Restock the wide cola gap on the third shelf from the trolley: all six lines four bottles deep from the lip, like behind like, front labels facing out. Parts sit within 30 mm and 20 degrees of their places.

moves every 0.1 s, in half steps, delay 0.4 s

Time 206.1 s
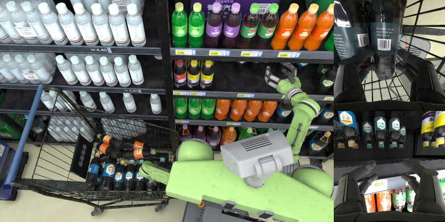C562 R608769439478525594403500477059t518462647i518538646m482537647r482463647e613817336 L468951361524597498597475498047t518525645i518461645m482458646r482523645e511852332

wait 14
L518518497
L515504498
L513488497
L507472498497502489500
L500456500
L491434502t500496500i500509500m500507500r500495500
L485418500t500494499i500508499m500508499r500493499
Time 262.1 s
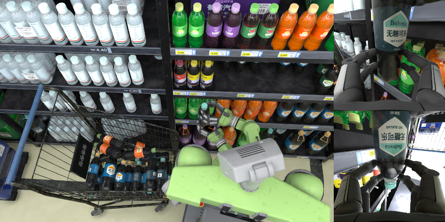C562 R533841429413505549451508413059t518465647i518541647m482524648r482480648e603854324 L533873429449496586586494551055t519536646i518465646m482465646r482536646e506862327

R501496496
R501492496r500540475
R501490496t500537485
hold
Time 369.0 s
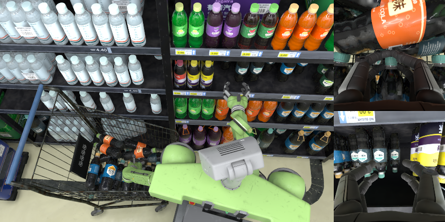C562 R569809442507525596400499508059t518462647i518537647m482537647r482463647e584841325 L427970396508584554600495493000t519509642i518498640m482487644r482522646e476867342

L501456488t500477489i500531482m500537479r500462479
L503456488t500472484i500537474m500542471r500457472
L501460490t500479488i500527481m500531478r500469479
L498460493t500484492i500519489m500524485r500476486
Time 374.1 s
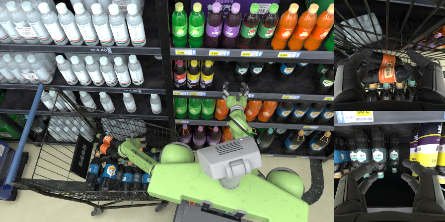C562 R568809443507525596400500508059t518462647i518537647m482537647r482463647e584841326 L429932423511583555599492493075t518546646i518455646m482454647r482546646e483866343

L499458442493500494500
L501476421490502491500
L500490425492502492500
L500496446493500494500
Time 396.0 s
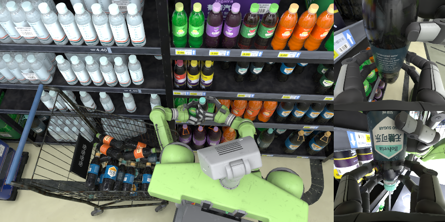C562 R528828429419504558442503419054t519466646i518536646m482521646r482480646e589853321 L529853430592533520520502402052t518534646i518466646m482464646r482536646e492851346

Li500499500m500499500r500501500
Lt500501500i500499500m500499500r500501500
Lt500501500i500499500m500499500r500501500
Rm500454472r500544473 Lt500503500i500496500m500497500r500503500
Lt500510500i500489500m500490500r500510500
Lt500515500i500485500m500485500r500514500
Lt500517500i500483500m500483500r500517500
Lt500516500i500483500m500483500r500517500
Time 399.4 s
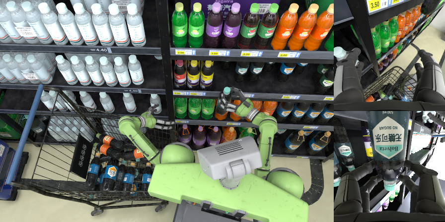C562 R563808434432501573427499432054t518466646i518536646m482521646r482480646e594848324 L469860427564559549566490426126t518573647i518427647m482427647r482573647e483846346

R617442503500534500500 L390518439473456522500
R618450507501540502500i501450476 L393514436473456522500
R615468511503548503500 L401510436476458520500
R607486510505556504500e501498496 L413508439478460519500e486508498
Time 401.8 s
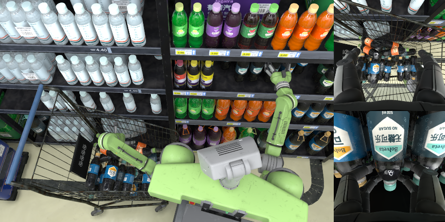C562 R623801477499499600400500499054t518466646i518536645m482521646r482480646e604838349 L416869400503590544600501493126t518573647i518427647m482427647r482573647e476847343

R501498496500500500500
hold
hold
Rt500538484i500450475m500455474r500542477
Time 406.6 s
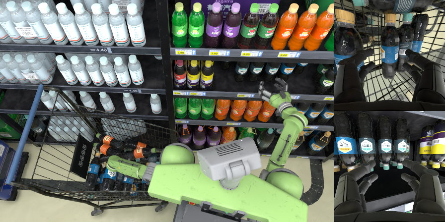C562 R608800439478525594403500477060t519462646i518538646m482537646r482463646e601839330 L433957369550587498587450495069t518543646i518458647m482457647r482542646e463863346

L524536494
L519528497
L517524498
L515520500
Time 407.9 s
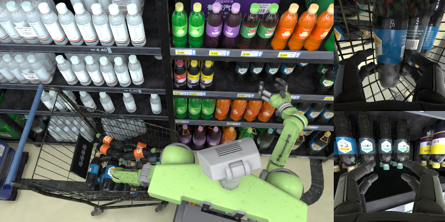C562 R608800439478525594403500477060t519462646i518538646m482537646r482463646e601839330 L440971360553585497584447495070t518544646i518457647m482457647r482542646e459863346

Lt500486498i500521496m500520496r500479496
Lt500472492i500540486m500539486r500460487
Lt500461486i500552476m500552476r500448476
L504502499i500551477m500550477r500449477
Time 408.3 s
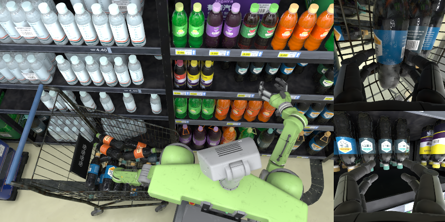C562 R608800439478525594403500477060t519462646i518538646m482537646r482463646e601839330 L440971360553585497585447495060t518538647i518462647m482462647r482538647e458863346

L501490498t500463487m500550478
L496474499t500464487r500450478
L490456499
L484444500
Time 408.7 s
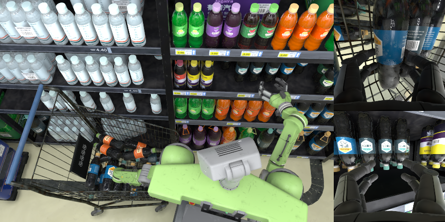C562 R608800439478525594403500477060t519462646i518538646m482537646r482463646e601839330 L441971360553585497585447495056t518536646i518464646m482464646r482536646e458863346

L481430501
L477418500e523496492
L473408499e517494492
L475410499
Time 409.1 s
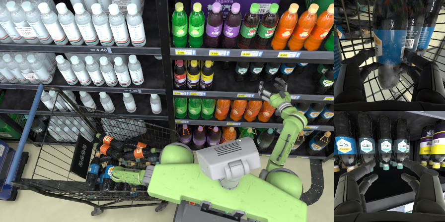C562 R608800439478525594403500477060t519462646i518538646m482537646r482463646e601839330 L439966360553585497585447496056t518536646i518464646m482464646r482536646e463865344

L479428501
L488450499
L494472498
hold
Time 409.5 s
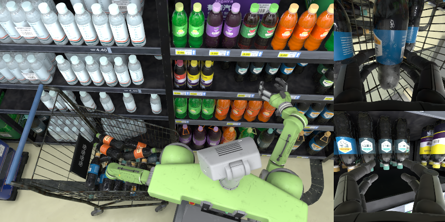C562 R608800439478525594403500477060t519462646i518538646m482537646r482463646e600839330 L434947361552585497585448496056t518536646i518464646m482464646r482536646e469863342

hold
hold
R496506499494504500500t500495500i500506500m500507500r500494500 L491490502501510502500
R489516501487512501500t500489500i500512500m500512500r500488500e492500508 L480482505500520506500
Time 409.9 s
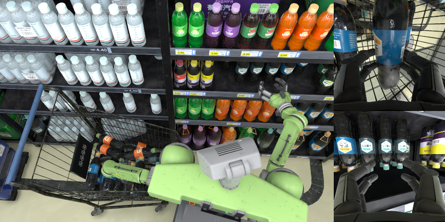C562 R608800439478525594403500477060t519462646i518538646m482537646r482463646e600839330 L432940361552585497585448496056t518536646i518464646m482464646r482536646e469861342

R481528501479522501500t500484500i500516500m500516500r500484500e484504514 L466472511499530512500e496498507
R475538501473530501500t500484500i500516500m500516500r500484500e475500514 L457466513498540516500e495494519
R470544496471538500500r500489500 L447460519497548520500
R468550489471544500500 L445456518496554522500
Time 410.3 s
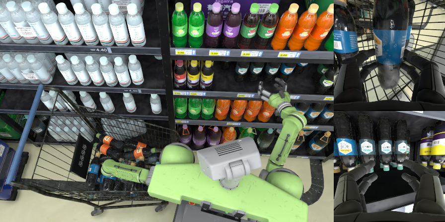C562 R607801439480528594402499479065t519459646i518540646m482540646r482460647e600838330 L431940361551586494585448492056t518536646i518464646m482464646r482536646e469861342

R464560480471548500500 L446450523494556521500
R461566475475550501500 L450444526493556519500
R457578474479552501500 L452440531489556518500
R455586473482554497500 L454436533487554519500
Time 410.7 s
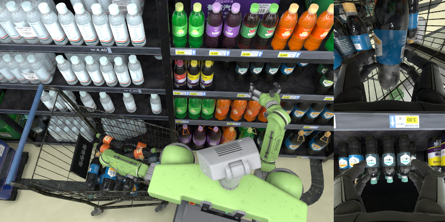C562 R602810440501545589400497503100t519441646i518558646m482557647r482442647e595838332 L421934364536591479585459467056t518536646i518464646m482464646r482536646e467861346

R456592471486554496500 L458434534487554519500
R458594470493556494500 L460432535485554519500
R463600469499556489500 L466428534479552517500
R465604468504554485500 L474424536475550516500
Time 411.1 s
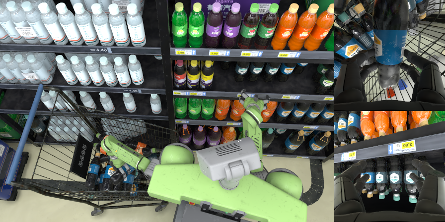C562 R593826435531560574408500539102t519441646i518558646m482558646r482441647e587838331 L409923369511592462570466437056t518536646i518464646m482464646r482536646e468860351

R470608465509548484500 L478424535473548515500
R473612462511544484500 L483424533471548517500
R478614459509540488500 L492424529466544518500
R480614459509536490500 L503424528462542519500
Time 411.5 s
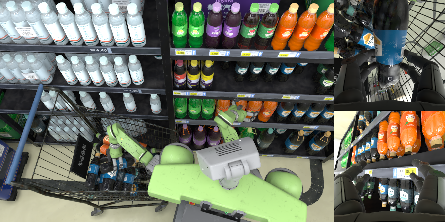C562 R584849427565558550434508575102t519441646i518558646m482558646r482441647e578841332 L399906378479584450543462418056t518536646i518464646m482464646r482536646e470859357

R483604462509532490500 L509424527458540518500
R486588467507528489500 L512426526458538518500
R490564475506522493500 L520428524455534519500
R495542480504516495500 L529432522453532520500
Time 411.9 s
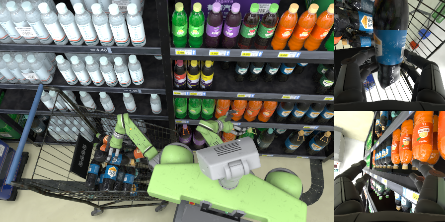C562 R580870420581548534457509590102t519441646i518558646m482558646r482441647e573845334 L396893384454569444523449417056t518536646i518464646m482464646r482536646e473860360

R499522487 L537436523453530520500
R502508492500504500500 L541436524452528522500
R501500496 L551440526452528524500
L558446530452526524500
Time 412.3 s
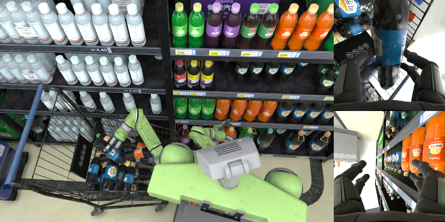C562 R577886414590540520475507597102t519441646i518558646m482558646r482441647e567847340 L398877390431543442510426433056t518536646i518464646m482464646r482536646e480861360

L564452532451526526500
L568454533453526529500
L577462537455528529500
L585468540455528529500
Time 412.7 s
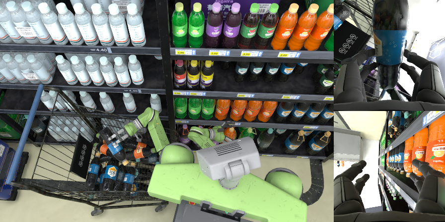C562 R577888413590539517478507597102t519441646i518558646m482558646r482441647e565847341 L409863397414508450513408463056t518536646i518464646m482464646r482536646e488864355

L593476540457528530500
L595482540458528532500
L601492540458530532500
L609502542458532532500
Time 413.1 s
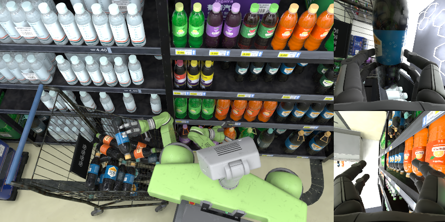C562 R577888413590539517478507597102t519441646i518558646m482558646r482441647e565847341 L422855405407480468525404487056t518536646i518464646m482464646r482536646e493866350

L613512541461534531500
L614518537462536531500
L615528533465536530500
L616538530465536528500
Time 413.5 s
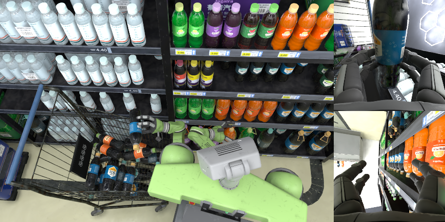C562 R577888413590539517478507597102t519441646i518558646m482558646r482441647e565847341 L443852415411454498545411509056t518536646i518464646m482464646r482536646e496867342

L615546527465536528500
L612550524465536528500
L609556517468534525500
L606566512469534523500
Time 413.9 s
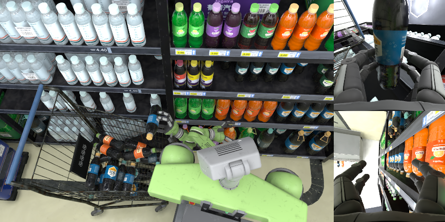C562 R577888413590539517478507597102t519441646i518558646m482558646r482441647e565847341 L468857425426441533566427517056t518536646i518464646m482464646r482536646e496868334

L603572509467532522500
L601574509467532524500
L598576504469530523500
L594582497467530522500
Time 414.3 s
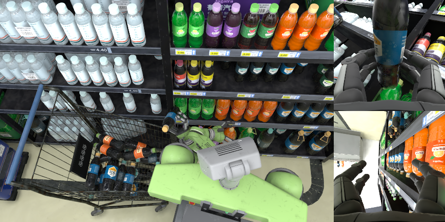C562 R577888413590539517478507597102t519441646i518558646m482558646r482441647e565847341 L495871431452442566583446513056t518536646i518464646m482464646r482536646e494868331

L591588494467528522500
L589590491467528524500
L586590488467526524500
L583592483467524524500
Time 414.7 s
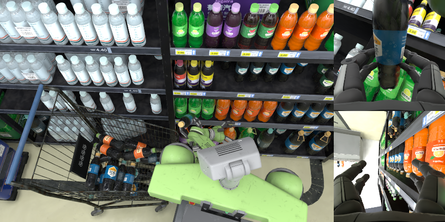C562 R577888413590539517478507597102t519441646i518558646m482558646r482441647e565847341 L514886432474451584592461506056t518536646i518464646m482464646r482536646e494869331

L582594481468524525500
L582594479468524527500
L582590473467522528500
L584586467467522530500
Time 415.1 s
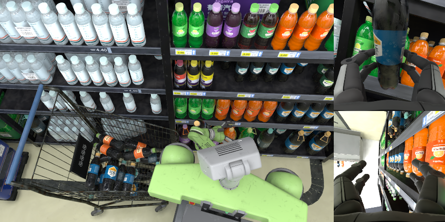C562 R577888413590539517478507597102t519441646i518558646m482558646r482441647e565847341 L533906431498471596597478495056t518536646i518464646m482464646r482536646e495869333

L592574461468522533500
L599556456473522532500
L603510456482520528500
L601466457489516524500
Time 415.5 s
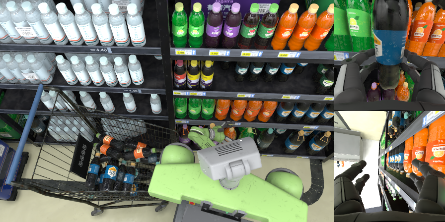C562 R577888413590539517478507597102t519441646i518558646m482558646r482441647e565847341 L551926425517495598598495482056t518536646i518464646m482464646r482536646e499870336

L587430463497510518500
L562418471503506513500e492482492
L538430481504502507500e489488493
L524450488503500503500e493494496
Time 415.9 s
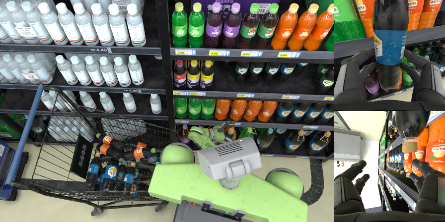C562 R577888413590539517478507597102t519441646i518558646m482558646r482441647e565847341 L572935416530515594594514468056t518536646i518464646m482464646r482536646e505868338

L512472493501500502500
hold
L501494498
hold
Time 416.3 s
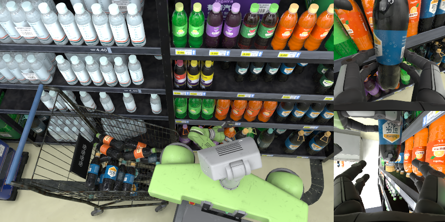C562 R577888413590539517478507597102t519441646i518558646m482558646r482441647e565846342 L584921411532518593591522465056t518536646i518464646m482464646r482536646e504864336

L501496498502500499500
hold
hold
R524510496510492501500t500505500i500497500m500497500r500502500
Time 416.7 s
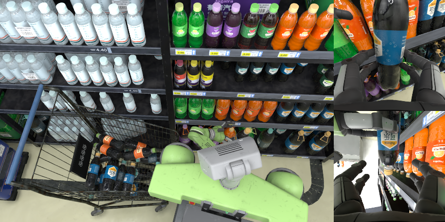C562 R577888413590539517478507597102t519441646i518558646m482558646r482441647e565846342 L585919411532518593591523464056t518536646i518464646m482464646r482536646e503864336

R545520496518486501500t500510500i500491500m500491500r500508500
R554522498516488500500t500513500i500487500m500487500r500512500
R551518503511492499500i500487500m500487500r500512500
R545516508507494498500i500487500m500488500r500512500
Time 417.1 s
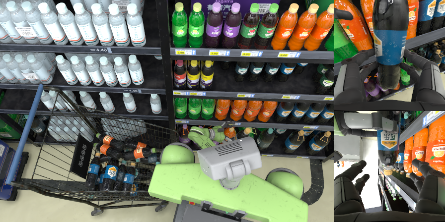C562 R577888413590539518478506597101t519441646i518558646m482558646r482441647e565846342 L585919411532517593591523465056t518536646i518464646m482464646r482536646e504864336

R535514509t500503500i500488500m500488500r500512500
R519508505t500504500i500488500m500488500r500512500
Rt500507500i500488500m500488500r500512500
Rt500510500i500492500m500488500r500512500
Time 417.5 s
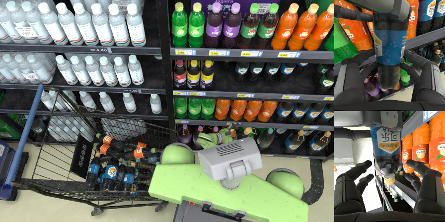C562 R589894414588537529470496595072t519455646i518543646m482543646r482455647e574853333 L585919410532517593591523465056t518536646i518464646m482464646r482536646e504864336

Rt500499500i500502500m500488500r500512500
Rt500499500m500488500r500512500
Rm500488500r500509500
Rt500508499i500489498m500492497r500510497
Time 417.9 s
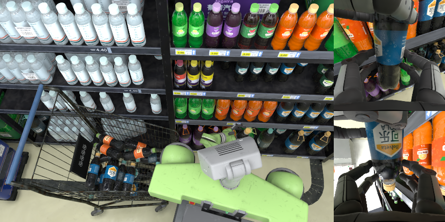C562 R592895415588536530469496595058t519459647i518534647m482529646r482470647e576853332 L585919411532517593591523465056t518536646i518464646m482464646r482536646e504864336

Rt500523496i500469491m500473487r500529487
Rt500535490i500453480m500458474r500544474
Rt500537487i500450475m500455470r500547470
Rm500456472
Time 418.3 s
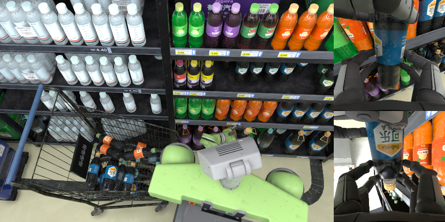C562 R592895415588536530469496595061t519459647i518536647m482521648r482476648e576853332 L585919411532517593591523465056t518536646i518464646m482464646r482536646e504864336

R501500498500500500500r500544472
R501498498r500544473
R501496498i500450476
R501492498
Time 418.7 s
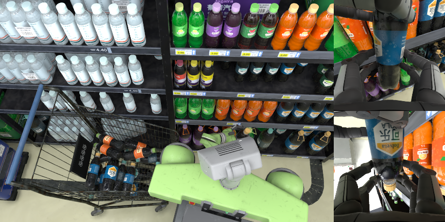C562 R592895415588537530469496595054t519463646i518533646m482519645r482479646e576853332 L585919411532517593591523465056t518536646i518464646m482464646r482536646e504864336

R501490498
hold
hold
hold
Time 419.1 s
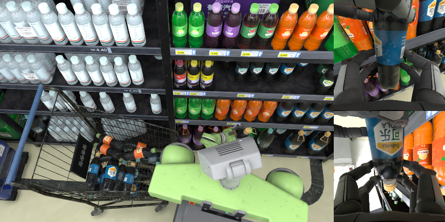C562 R592894415588537530469496595054t519463646i518533646m482519645r482479646e576853332 L585919411532517593591522465056t518536646i518464646m482464646r482536646e504864336

L501496498500500500500
hold
R501496498
L499498498
L499500498t500467488i499547480m499546482r499454481
Lt500485497i500523495m500522496r500477495
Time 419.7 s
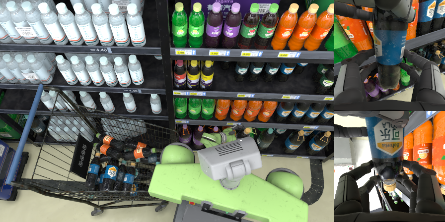C562 R592894415588537530469496595054t519463646i518533646m482519645r482480646e576853332 L585918411532517593591522465056t518536646i518464646m482464646r482536646e504864336

Rm500458474 Lt500501500i500500501m500500501r500500501
Li500499500m500499500r500501500
Lt500501500i500499500m500499500r500501500
Lt500501500i500499500m500499500
Lt500502500i500497500m500497500r500502500
Lt500509500i500491500m500491500r500509500
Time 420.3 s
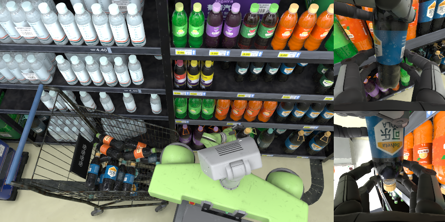C562 R592894415588537530470496595054t519463646i518533646m482518645r482480646e576853332 L585918411532517593591522465060t518538646i518462647m482462647r482538647e504864336

Lt500514501i500486500m500487500r500516500
Ri500450475r500543474 Lt500516501i500484500m500484500r500518500
Lt500516500i500483500m500483500r500517500
Lt500516500i500483500m500482500r500516500
Lt500512500i500485499m500484499r500513499
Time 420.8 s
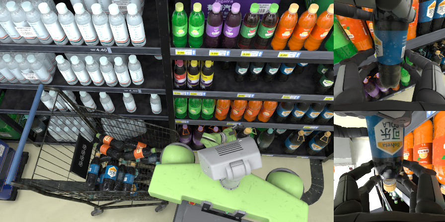C562 R592894415588537530469496595054t519463646i518533646m482518645r482480646e576853332 L585918411532517593591522465073t518545646i518456647m482456647r482545647e504864336

Lt500509500
Lt500505500i500496500
Lt500502500m500499500r500502500
hold
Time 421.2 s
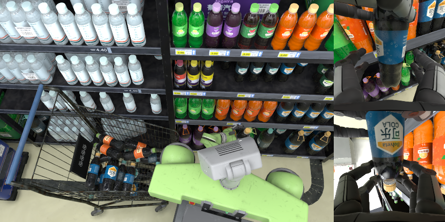C562 R592894415588536530469496595054t519463646i518533646m482518645r482480646e576853332 L585918411532517593591522465111t518564647i518437647m482437647r482565647e504864336

hold
hold
hold
hold
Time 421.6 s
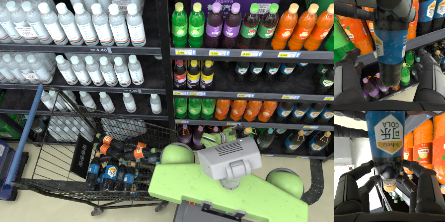C562 R592894415588536530469496595054t519463646i518533646m482518645r482480646e576853332 L585918411532517593591522465126t518574647i518427647m482427646r482573646e504864336

L494498484
L487496465499500502500
Rt499536487m501459475r501543475 L478492442
L474486429
R502482501502500499500 L460480440501492490500
R507462504503496497500 L448474469501482475500
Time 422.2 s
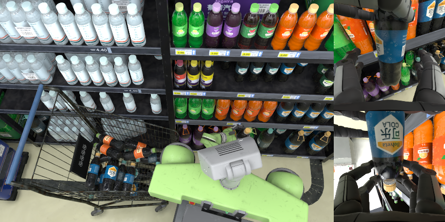C562 R592894415588536530469496595054t519463646i518533646m482518645r482480646e576853332 L584918407532517593591523465126t518573647i518427647m482427646r482574646e502864335

R512434508504494493500 L436468499501474465500
R518410509505490489500 L429464518501468457500
R525388509508490488500 L427462526504464454500
R529378506508490486500 L427460524506462454500
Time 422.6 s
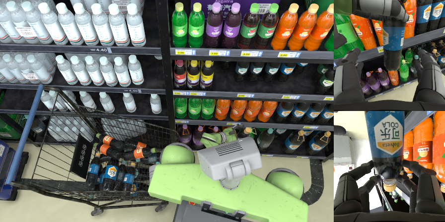C562 R593890416588535531468495595054t519463646i518533646m482519645r482480646e576853331 L576914397528515595594516470126t518573647i518427647m482427646r482573646e494863334

R533372507506492485500 L428460522509462453500
R537372508504494486500 L428460522511464453500
R541372511503494488500 L430460522513464454500
R541374515503492490500 L430460520512462456500
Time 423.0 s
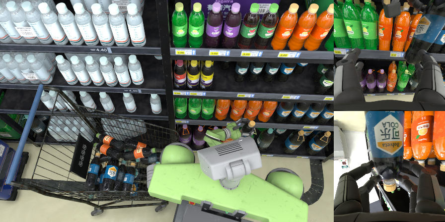C562 R597872418589527538462494592054t519463646i518533646m482519645r482480646e579851328 L562907401511509599599489490126t518573647i518427647m482427646r482573646e489863334

R544378520500490492500 L433460519514462456500
R546380523500490494500 L435460520516462457500
R549380526499488496500 L437462518518460457500
R552382531499484498500 L437464518518460457500
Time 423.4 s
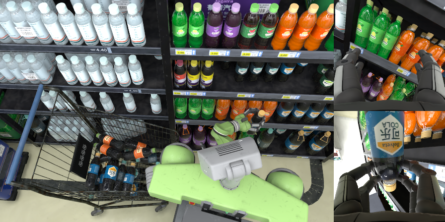C562 R605845421588518543457496590054t519463646i518533646m482519645r482480646e582848325 L547899405488502599589456512126t518573647i518427647m482427646r482573646e487863333

R556384532499478498500i501450474m501459476r501542476e511484528 L437464518519460460500e511500499
R561384529499474498500e516490531 L439466519521460460500e511498499
R572394524497466497500 L441468517521460460500e524504504
R586400519498458499500 L443468518521458462500
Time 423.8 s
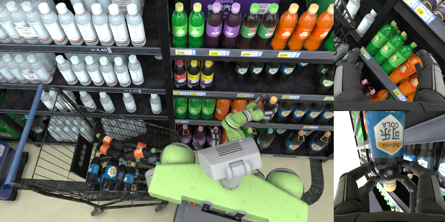C562 R616820427585515550450498586054t519463646i518533646m482519645r482480646e584842327 L532891409462500592566430527126t518573647i518427647m482427646r482573646e487863332

R594416511501450502500 L443468518523458463500
R595430503505444504500 L443470518525458463500
R583450498506440502500 L443474518526458464500
R569468496506438500500 L443476518526458466500
